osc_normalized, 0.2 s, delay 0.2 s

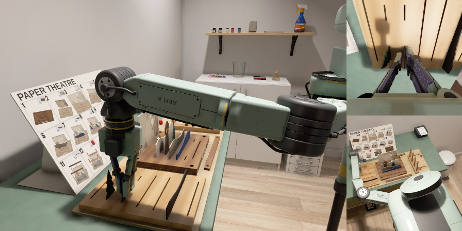R 727 307 877, 0 0 -100, -100 0 0, 9. Base. Camera 466 799 1229, 26 -92 -31, -96 -27 0

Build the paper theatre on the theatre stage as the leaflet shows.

[0.000, 0.001, 0.030, 0.000, 0.000, 0.000, 1.00, 0.000, 0.000, 0.000]
